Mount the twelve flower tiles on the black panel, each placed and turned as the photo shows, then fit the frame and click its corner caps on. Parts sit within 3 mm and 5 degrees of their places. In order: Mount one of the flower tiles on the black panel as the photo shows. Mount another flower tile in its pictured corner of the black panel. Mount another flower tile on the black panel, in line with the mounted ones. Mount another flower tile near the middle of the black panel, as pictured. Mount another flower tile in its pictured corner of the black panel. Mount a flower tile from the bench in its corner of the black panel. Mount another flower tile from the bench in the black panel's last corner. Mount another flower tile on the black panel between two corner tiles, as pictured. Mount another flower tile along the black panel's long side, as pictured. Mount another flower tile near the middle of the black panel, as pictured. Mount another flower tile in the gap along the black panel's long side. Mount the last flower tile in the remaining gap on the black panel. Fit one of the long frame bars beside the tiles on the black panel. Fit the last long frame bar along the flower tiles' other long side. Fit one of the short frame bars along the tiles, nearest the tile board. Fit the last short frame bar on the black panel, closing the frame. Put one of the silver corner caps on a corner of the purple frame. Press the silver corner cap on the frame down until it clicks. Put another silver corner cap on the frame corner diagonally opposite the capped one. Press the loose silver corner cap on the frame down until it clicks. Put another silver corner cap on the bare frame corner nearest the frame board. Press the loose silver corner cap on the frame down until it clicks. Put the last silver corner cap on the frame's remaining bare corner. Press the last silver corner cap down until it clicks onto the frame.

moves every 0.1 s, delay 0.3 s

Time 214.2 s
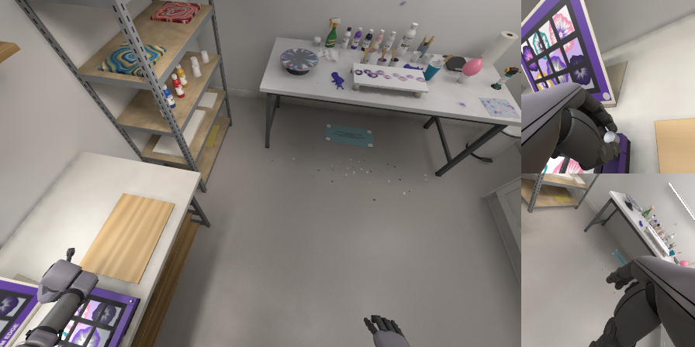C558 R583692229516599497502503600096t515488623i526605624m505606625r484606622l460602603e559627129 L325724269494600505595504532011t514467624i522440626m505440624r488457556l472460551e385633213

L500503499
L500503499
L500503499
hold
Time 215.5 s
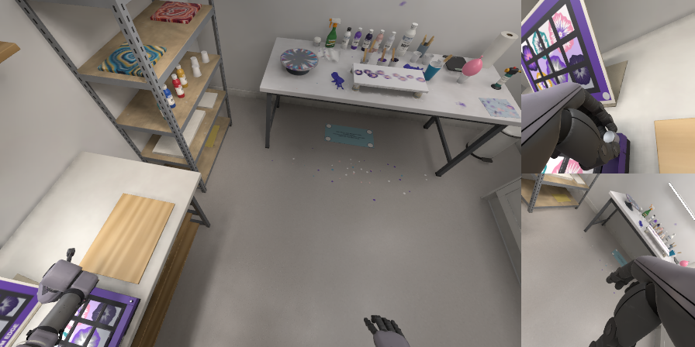C558 R583692229516599497502503600096t515488623i526605624m505606625r484606622l460602603e559627129 L325724269494600505595504531011t514467624i522441626m505441624r488457556l472460551e386633213

L501504499500500499500
L501503499500500498500
hold
hold
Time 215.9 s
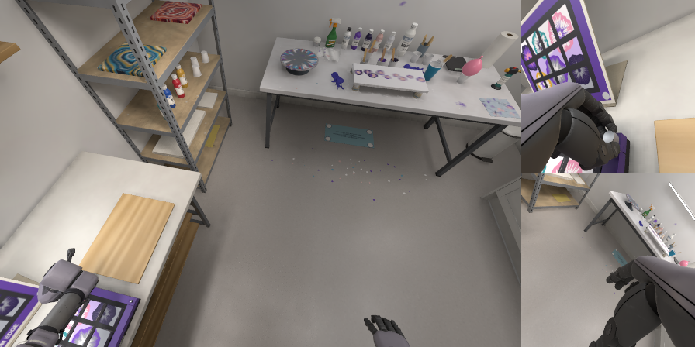C558 R583692229516599497502503600096t515488623i526605624m505606625r484606622l460602603e559627129 L325724269494600506595504531011t514467624i522441626m505440624r488457556l472460551e386633213

hold
L501501499
hold
L500501499
L500500500
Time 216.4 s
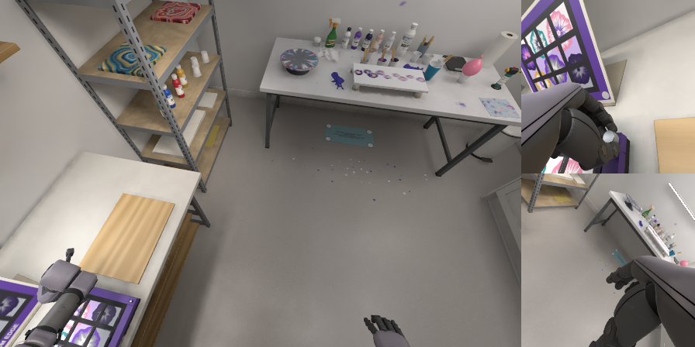C558 R583692229516599497502503600096t515488623i526605624m505606625r484606622l460602603e559627129 L325724269496600506595502531011t514467624i522441626m505440624r488457556l472460551e385633213

L501500501
L500502501
hold
L500503500
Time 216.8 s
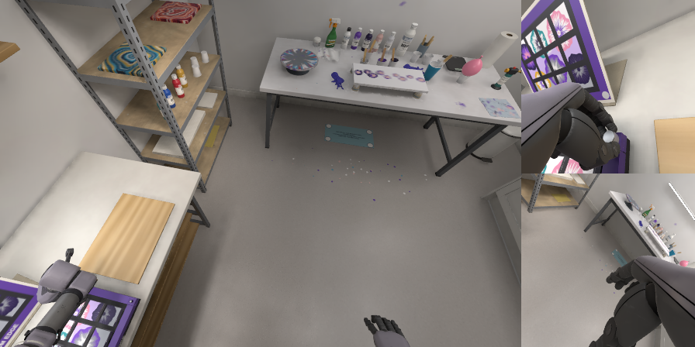C558 R583692229516599497502503600096t515488623i526605624m505606625r484606622l460602603e559627129 L325724269496600505595502532011t514467624i522441626m505440624r488457556l472460551e385633213

hold
L501502500
L502501500
hold
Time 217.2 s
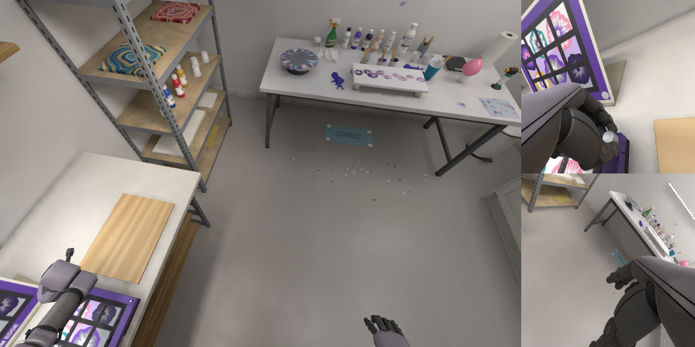C558 R583692229516599497502503600096t515488623i526605624m505606625r484606622l460602603e559627129 L325724269496600506595502531011t514467624i521441625m505440624r488457556l472460551e385633214

L502500498
L501500498
L501501499
L501503500
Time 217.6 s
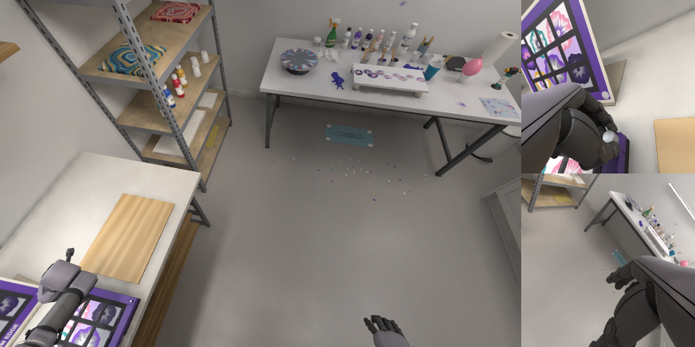C558 R583692229516599497502503600096t515488623i526605624m505606625r484606622l460602603e559627129 L325724269496600506595502531011t514466624i522441626m505440624r488457556l472460551e385633213

L501504500
L501504500
L501504499
L501503497
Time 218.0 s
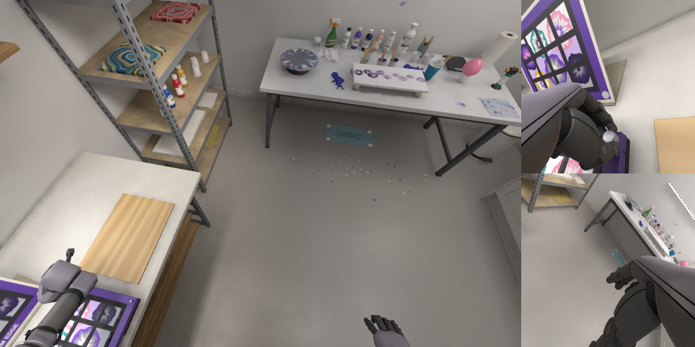C558 R583692229516599497502503600096t515488623i526605624m505606625r484606622l460602603e559627129 L325724269496600506595502531011t515466624i522441626m505440624r488457556l472460551e385633213

L500502497
hold
L499500499
L498500498
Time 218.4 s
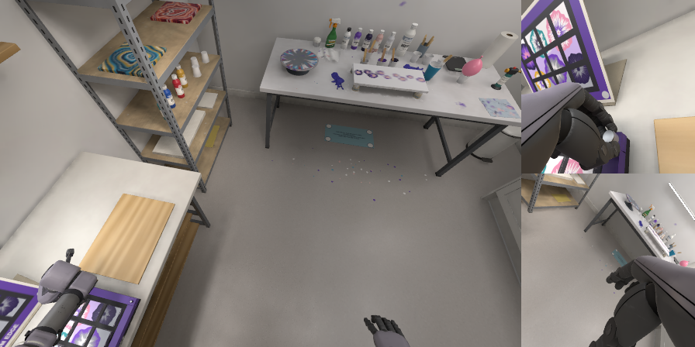C558 R583692229516599497502503600096t515488623i526605624m505606625r484606622l460602603e559627129 L325724269496600506595502531011t515466624i522441626m505440624r488457556l472460551e385633213

hold
L498499500
L498500501
L497501501
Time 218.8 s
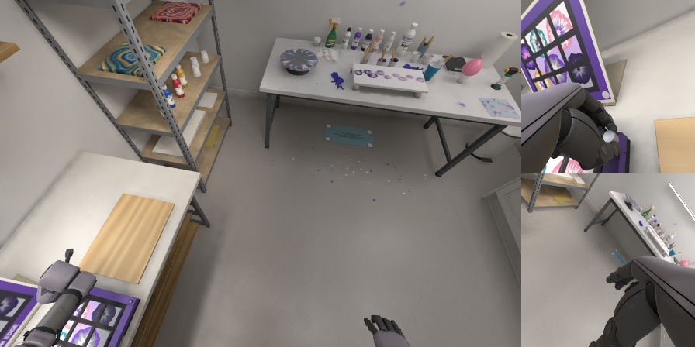C558 R583692229516599497502503600096t515488623i526605624m505606625r484606622l460602603e559627129 L325724269496600506595502531011t515467624i522441626m505441624r488457556l472460551e385632213

L498502500
Li499509497
L499502500
L500502500
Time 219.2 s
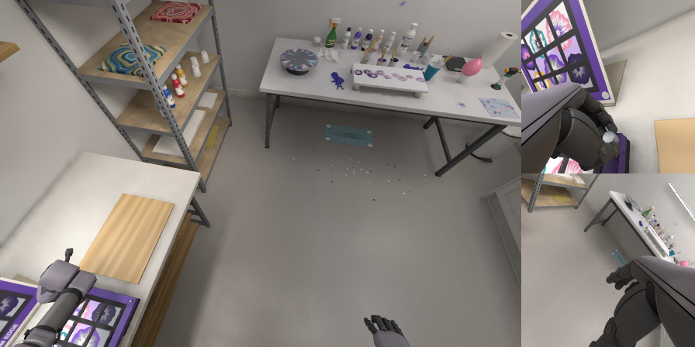C558 R583692229516599497502503600096t515488623i526605624m505606625r484606622l460602603e559627129 L324724269496600506595502531011t514467624i521442625m505441624r488457556l472460551e385633214

hold
L501502500
L500501500
L500500502
hold
L501500502
L501499503
L501499503
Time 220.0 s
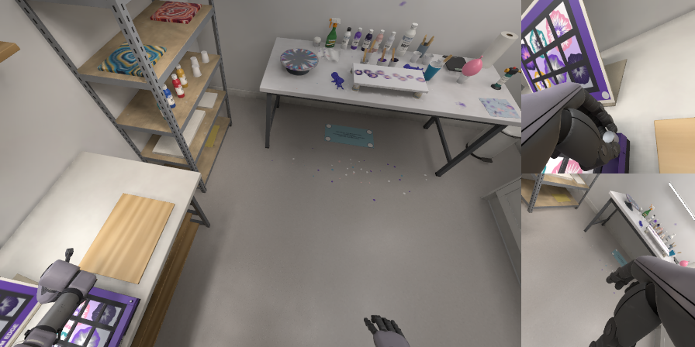C558 R583692229516599497502503600096t515488623i526605624m505606625r484606622l460602603e559627129 L325724269496600505595502532011t514467624i521441626m505441624r488457556l472460551e385633214

L501501503
L501502503
L501503503
L500504502t505481493m500509496
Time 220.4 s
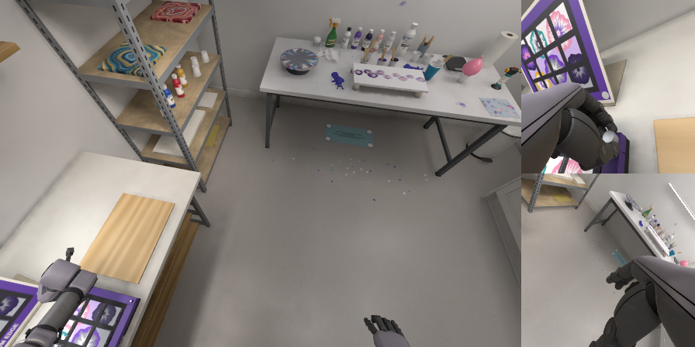C558 R583692229516599497502503600096t515488623i526605624m505606625r484606622l460602603e559627129 L325724270496600505595502532011t514467624i521441626m505440624r488457556l472460551e385633214

L500504501
L501503500
L501502500
L501502500
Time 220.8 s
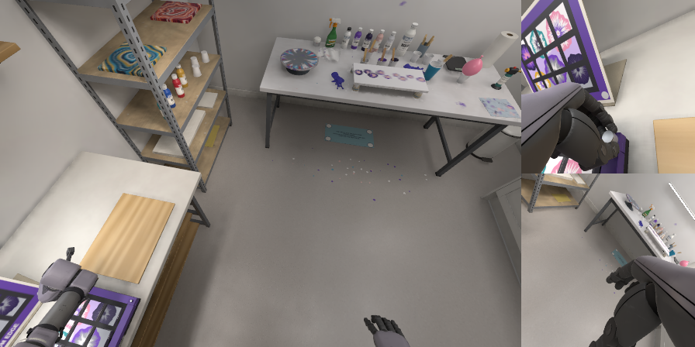C558 R583692229516599497502503600096t515488623i526605624m505606625r484606622l460602603e559627129 L325724270496600505595502532010t514466623i521441626m505440624r488457556l472460551e385633214

L502502500
hold
hold
L501503500t502482494i499511496
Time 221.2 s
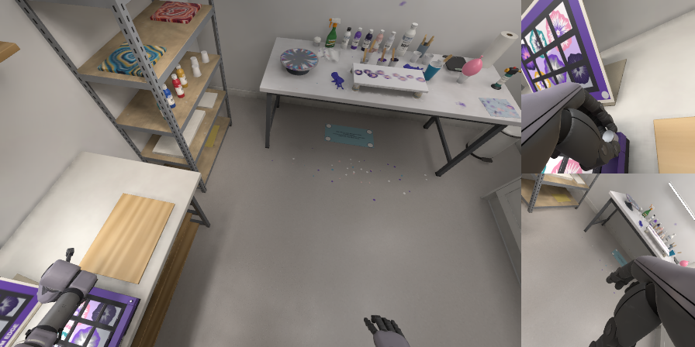C558 R583692229516599497502503600096t515488623i526605624m505606625r484606622l460602603e559627129 L325724269496600505595502531010t515466623i522441626m505440624r488457556l472460551e385633214

L501502501
L503501501
L503501500
L502502500
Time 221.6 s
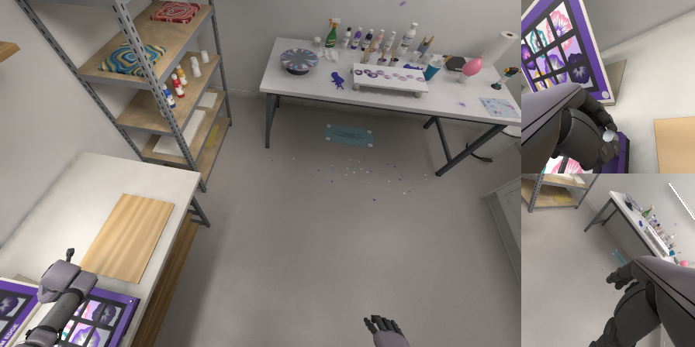C558 R583692229516599497502503600096t515488623i526605624m505606625r484606622l460602603e559627129 L325724269496600505595502531010t516466623i522441626m505441624r488457556l472460551e385633214

L502503500
L501504500
hold
L503503500
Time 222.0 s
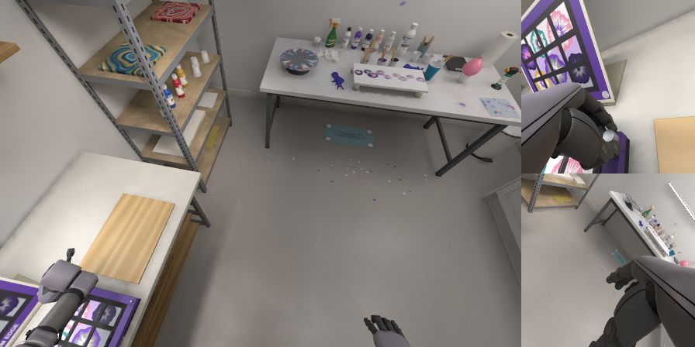C558 R583692229516599497502503600096t515488623i526605624m505606625r484606622l460602603e559627129 L325724269496600505595502532010t516466623i522440626m505440624r488457556l472460551e385633214

L504502500
L503502499
L503501499
hold
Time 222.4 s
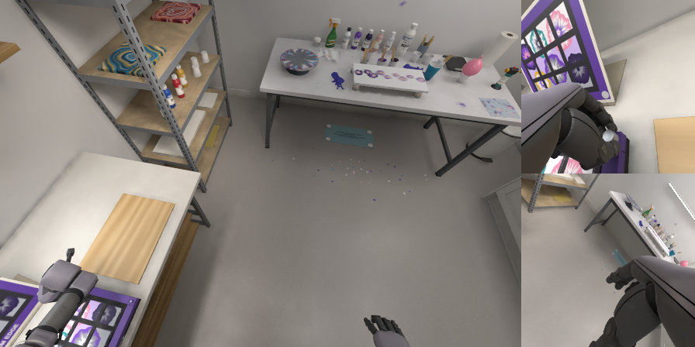C558 R583692229516599497502503600096t515488623i526605624m505606625r484606622l460602603e559627129 L325724269496600506595502531010t516465623i522440626m505440624r488457556l472460551e385633213

L501502500t501483494
L501503500
L501504500
hold
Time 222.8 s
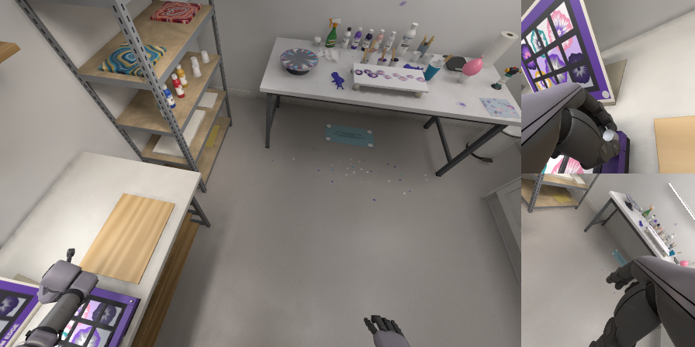C558 R583692229516599497502503600096t515488623i526605624m505606625r484606622l460602603e559627129 L325724269496600506595502531010t516465623i522440626m505440624r488457556l472460551e385633213

L502505499
L502504497
L502503496
L501502496
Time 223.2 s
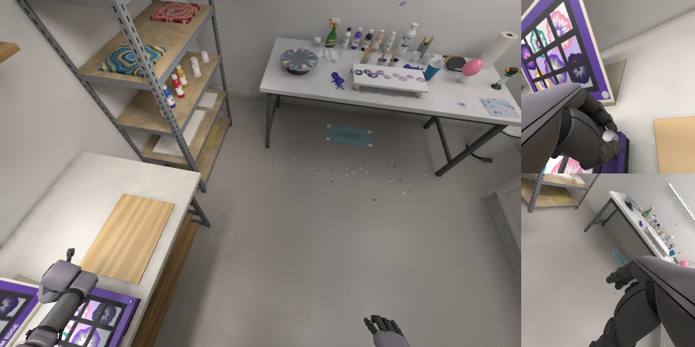C558 R583692229516599497502503600096t515488623i526605624m505606625r484606622l460602603e559627129 L325724269496600506595502531010t515465623i522440626m505440624r488457556l472460551e385633214

L501501496
L500501496
L499501496
L499500496
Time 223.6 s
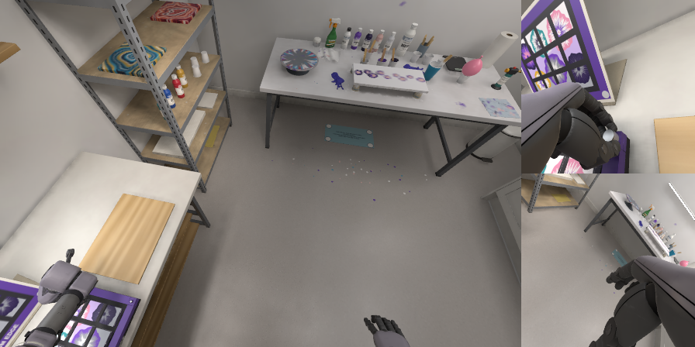C558 R583692229516599497502503600096t515488623i526605624m505606625r484606622l460602603e559627129 L325724269496600506595502531010t516465624i522440626m505440624r488457556l472460551e385633213

L500501497
L500502498t500482494
L500504498
L500505498
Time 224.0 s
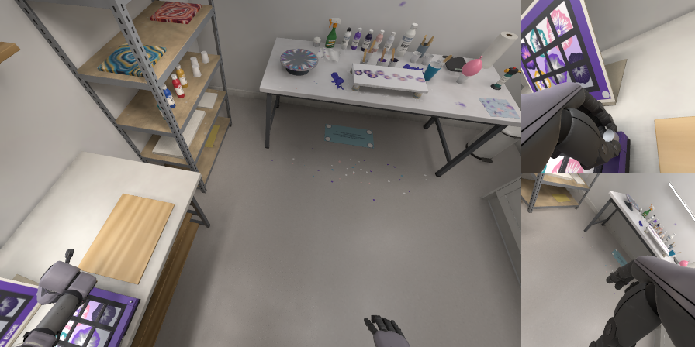C558 R583692229516599497502503600096t515488623i526605624m505606625r484606622l460602603e559627129 L325724269496600506595502531010t516466624i522440626m505441624r488457556l472460551e385632213

L500505498
L500505496
L499503496
L498503495
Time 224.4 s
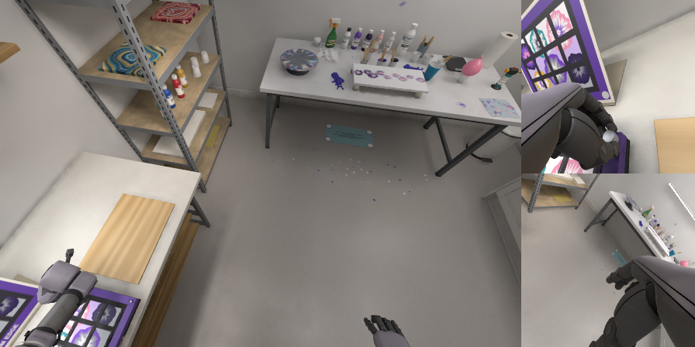C558 R583692229516599497502503600096t515488623i526605624m505606625r484606622l460602603e559627129 L325724269496600506595502531010t514466624i522441626m505441624r488457556l472460551e385633213

L498502496
L498501497
L500501498
hold
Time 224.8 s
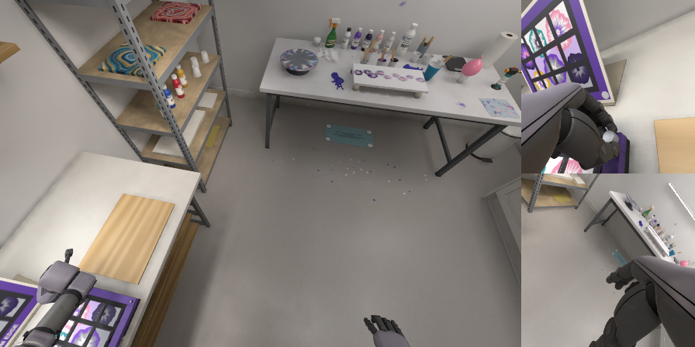C558 R583692229516599497502503600096t515488623i526605624m505606625r484606622l460602603e559627129 L325724269496600506595501531010t514467624i521441625m505441624r488457556l472460551e385632213

L500502498
L500503498
hold
L499503498
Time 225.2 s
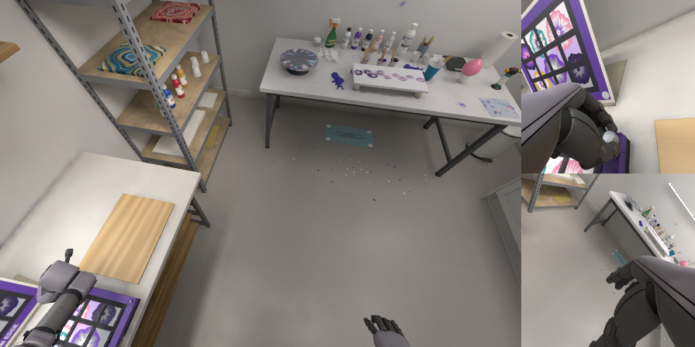C558 R583692229516599497502503600096t515488623i526605624m505606625r484606622l460602603e559627129 L325724269496600506595502531010t514467624i521441625m505441624r488457556l472460551e385632213

L498502499
L498501499
L498500499
L498499500t503480493i499508497
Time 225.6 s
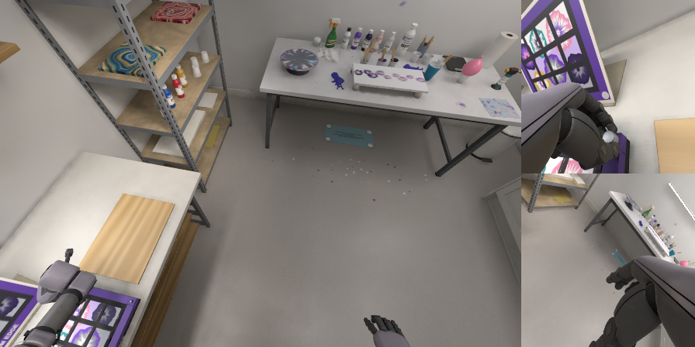C558 R583692229516599497502503600096t515488623i526605624m505606625r484606622l460602603e559627129 L325724269496600506595502531010t514467624i521442625m505441624r488457556l472460551e385632214

L499500500
L500501500
L499502500
L499502500
L500503500
L500502501
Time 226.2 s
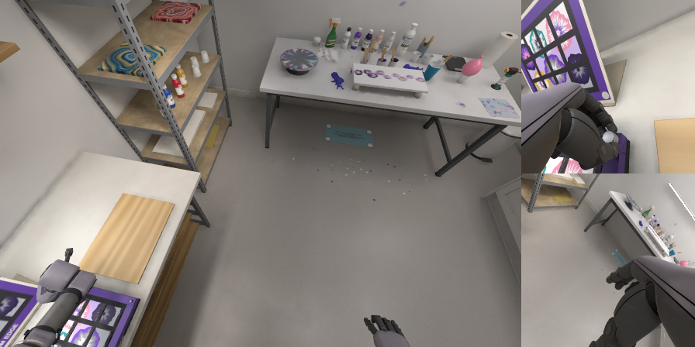C558 R583692229516599497502503600096t515488623i526605624m505606625r484606622l460602603e559627129 L325724269496600506595502531010t514467624i521442625m505441624r488457556l472460551e385633214

L500501501
hold
L500501500
hold
L500502500
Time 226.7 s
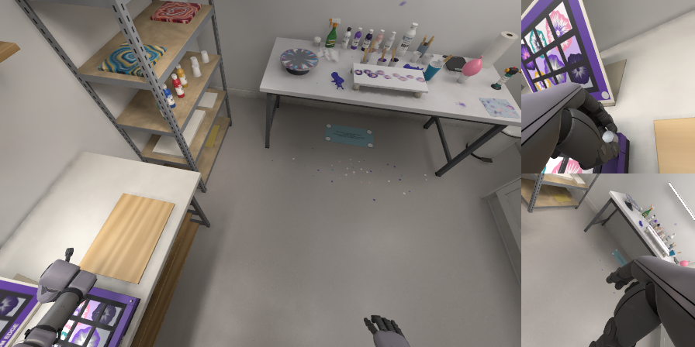C558 R583692229516599497502503600096t515488623i526605624m505606625r484606622l460602603e559627129 L325724270496600505595502531010t514467624i521441625m505441624r488457556l472460551e385633214

hold
L501502501
L501501502
L501500503
L502499503
L503499503t504481493
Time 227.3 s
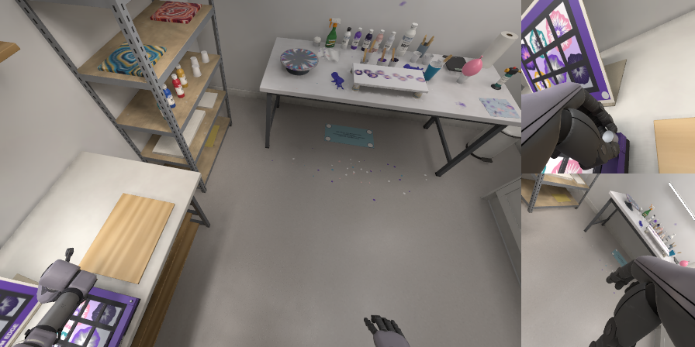C558 R583692229516599497502503600096t515488623i526605624m505606625r484606622l460602603e559627129 L325724270496600505595502531010t514466624i521441625m505440624r488457556l472460551e385633214

L502501503
L500502503
L500503502
L500504502
